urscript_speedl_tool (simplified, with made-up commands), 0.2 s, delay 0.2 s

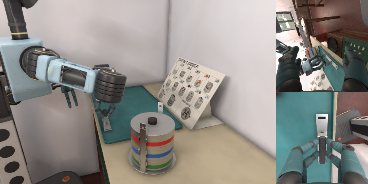R -171 466 854, -1 100 0, -96 -1 -27, 11, tips 19 -12 130, 19 15 130, -19 15 131, -19 -13 130. L -373 416 945, 38 42 -82, -1 89 45, 112, tips 19 66 131, 19 -66 131, -19 -66 131, -19 66 131. Base. Camera 523, 0 38 93, 100 1 0

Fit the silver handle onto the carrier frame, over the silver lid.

right: speedl(in_tool([0.062, -0.025, -0.172, 0.00, -0.01, 0.05]), a=5)
right: rq_move(255)
right: set_thumb([0.000, 0.000, 0.000])
right: set_index([0.000, 0.000, 0.000])
right: set_middle([0.000, 0.000, 0.000])
right: set_ring([0.000, 0.000, 0.000])
left: speedl(in_tool([0.000, 0.000, 0.000, 0.00, 0.00, 0.00]), a=5)
left: rq_move(0)
left: set_thumb([0.000, 0.000, 0.000])
left: set_index([0.000, 0.000, 0.000])
left: set_middle([0.000, 0.000, 0.000])
left: set_ring([0.000, 0.000, 0.000])
set_base([0.000, 0.000, 0.00])
